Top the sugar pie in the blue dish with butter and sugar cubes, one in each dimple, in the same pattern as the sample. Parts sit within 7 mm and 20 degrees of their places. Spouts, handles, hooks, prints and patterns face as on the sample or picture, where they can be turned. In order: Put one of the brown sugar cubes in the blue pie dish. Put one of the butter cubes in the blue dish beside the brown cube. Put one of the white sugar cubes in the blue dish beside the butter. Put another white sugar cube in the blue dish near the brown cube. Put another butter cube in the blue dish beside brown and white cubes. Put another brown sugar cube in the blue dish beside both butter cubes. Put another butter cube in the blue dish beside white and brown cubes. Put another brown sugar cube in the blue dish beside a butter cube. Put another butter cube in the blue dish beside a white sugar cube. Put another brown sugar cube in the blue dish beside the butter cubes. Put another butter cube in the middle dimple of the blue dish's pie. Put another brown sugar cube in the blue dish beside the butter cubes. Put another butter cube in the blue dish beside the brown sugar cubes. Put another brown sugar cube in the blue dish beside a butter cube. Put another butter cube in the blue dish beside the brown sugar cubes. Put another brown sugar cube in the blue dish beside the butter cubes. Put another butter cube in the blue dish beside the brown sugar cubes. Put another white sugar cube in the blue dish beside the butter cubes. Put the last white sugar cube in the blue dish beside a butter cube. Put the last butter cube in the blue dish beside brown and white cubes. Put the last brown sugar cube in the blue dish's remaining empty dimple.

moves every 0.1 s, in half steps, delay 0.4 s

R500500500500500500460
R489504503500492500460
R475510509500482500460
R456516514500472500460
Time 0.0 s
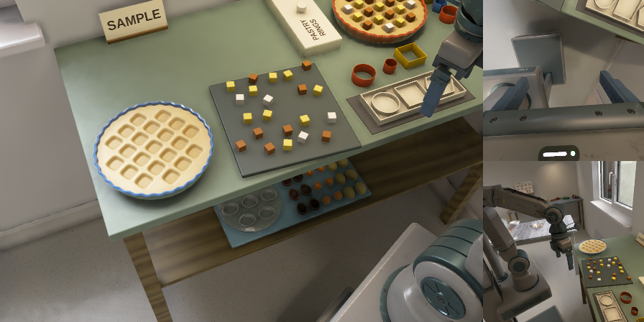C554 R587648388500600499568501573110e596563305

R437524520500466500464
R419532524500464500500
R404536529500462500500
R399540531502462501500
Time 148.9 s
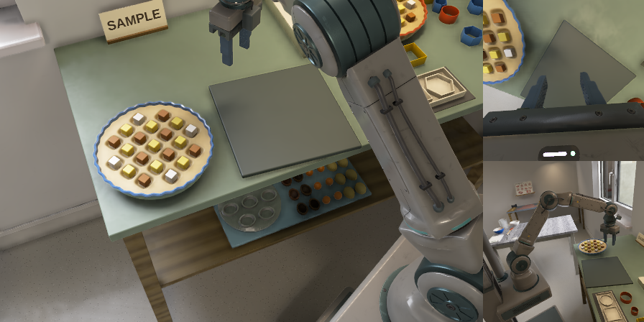C554 R501671436500600499556501583051e531587358

hold
hold
hold
hold
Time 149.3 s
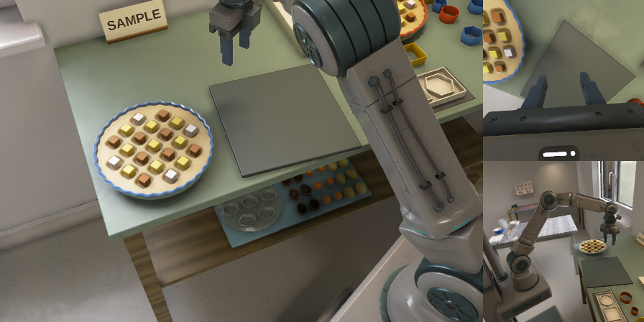C554 R501671436500600499555501583051e531587358

hold
hold
hold
hold
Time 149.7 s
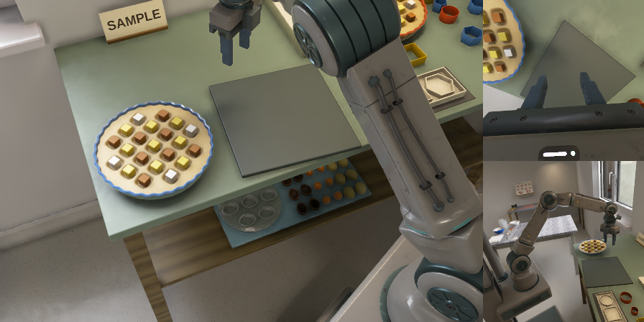C554 R501671436500600499555501583051e531587358

done
